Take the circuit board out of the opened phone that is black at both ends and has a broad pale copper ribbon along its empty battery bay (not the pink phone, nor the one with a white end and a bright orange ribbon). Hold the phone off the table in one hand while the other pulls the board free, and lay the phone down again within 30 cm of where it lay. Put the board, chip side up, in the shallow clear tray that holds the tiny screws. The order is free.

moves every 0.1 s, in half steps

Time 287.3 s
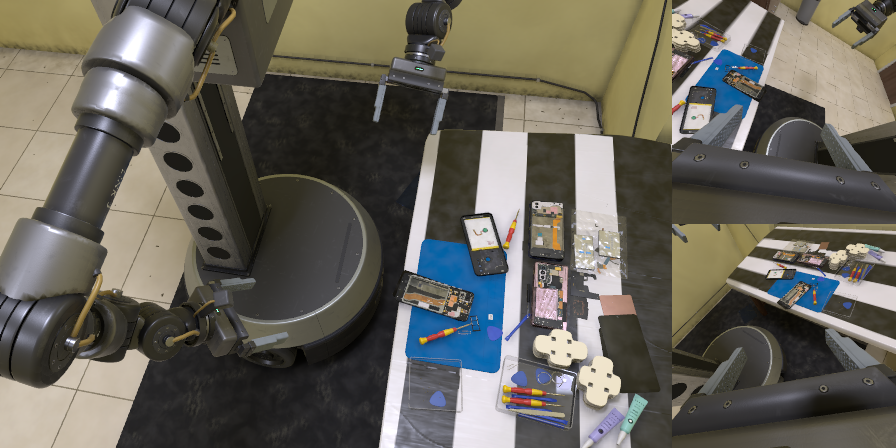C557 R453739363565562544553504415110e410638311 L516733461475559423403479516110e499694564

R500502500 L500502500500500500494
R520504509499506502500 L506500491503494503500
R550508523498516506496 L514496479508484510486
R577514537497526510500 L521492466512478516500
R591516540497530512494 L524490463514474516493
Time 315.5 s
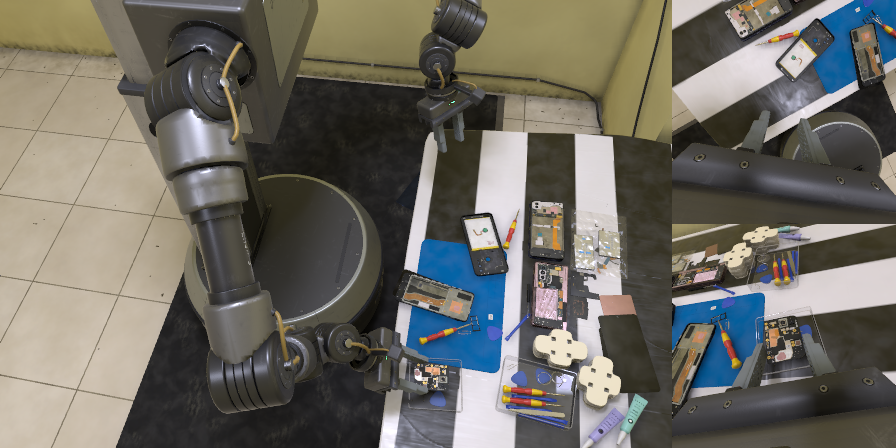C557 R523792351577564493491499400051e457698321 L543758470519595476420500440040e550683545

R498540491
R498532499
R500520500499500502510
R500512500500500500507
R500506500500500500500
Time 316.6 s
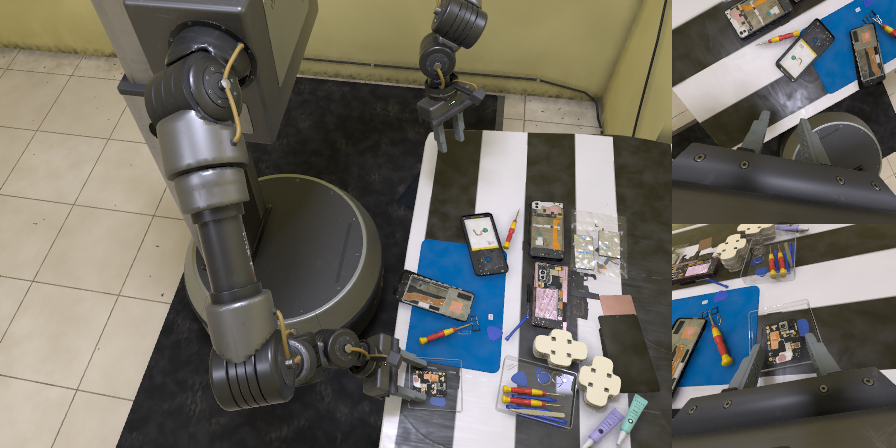C557 R522795350576564493491499400058e456700322 L543758470519595476420500440040e550683545

R476430514500500500511e481456468
R465430522e479460472
R460438527500500500504
R464450526
R470464519
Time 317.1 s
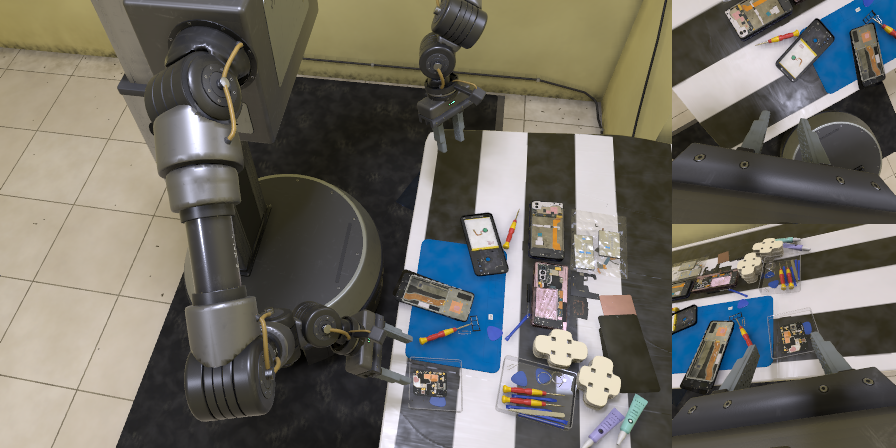C557 R514780355576565493491499400073e451692316 L543758470519595476420500440040e550683545

R482482512
R495494505
hold
R500502500
hold
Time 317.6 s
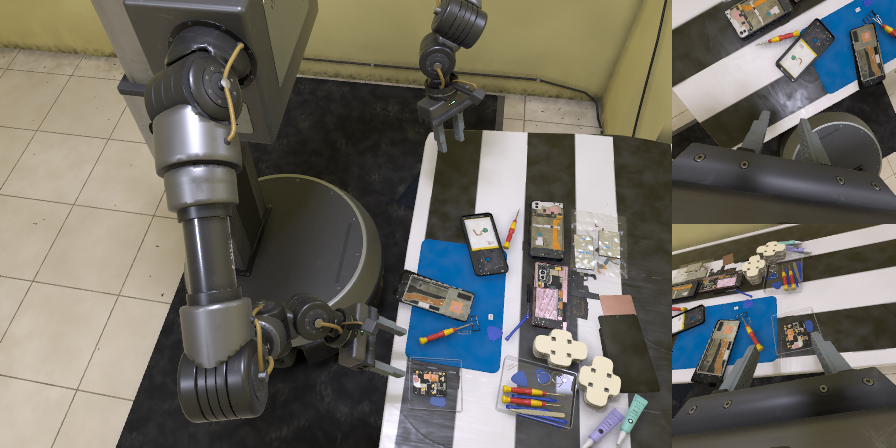C557 R512776357576564493491499400073e449692315 L543758470519595476420500440040e550683545

hold
hold
hold
hold
hold
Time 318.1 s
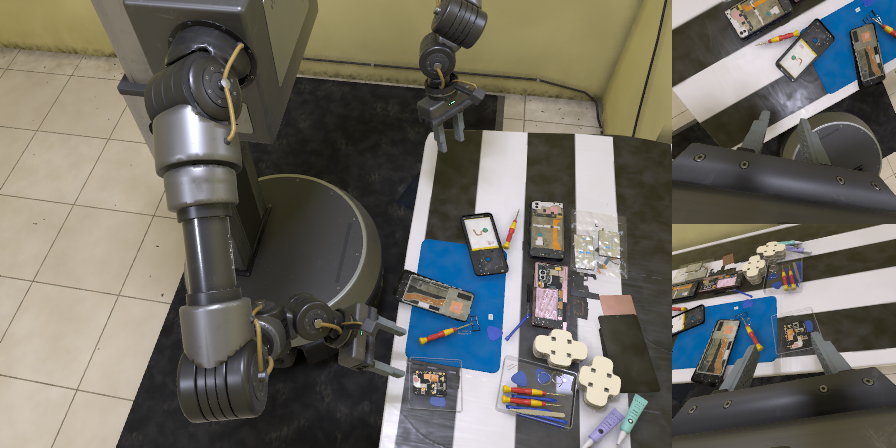C557 R511776357576564493491499400073e449692315 L543758470519595476420500440040e550683545

done
